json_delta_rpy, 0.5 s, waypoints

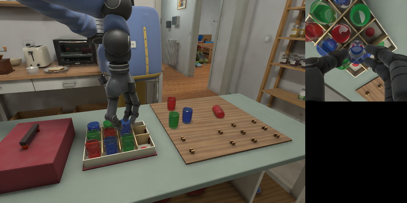R 715 -271 101, 0 1 -100, -59 81 1, 33, tips 0 -28 176, 15 28 178, -15 28 178. Base. Camera 1199 -387 404, -82 39 -42, 42 91 1

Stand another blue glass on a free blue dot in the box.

{"arm": {"position": {"x": -0.1, "y": 0.1, "z": -26.0}, "rotation": {"roll": -0.7, "pitch": -0.4, "yaw": 0.4}, "grip": 0.13, "thumb": {"thumb_x": 0.0, "thumb_y": 9.2, "thumb_z": -2.9}, "index": {"index_x": 0.0, "index_y": -8.1, "index_z": -2.1}, "middle": {"middle_x": 0.0, "middle_y": -6.3, "middle_z": -1.8}}}
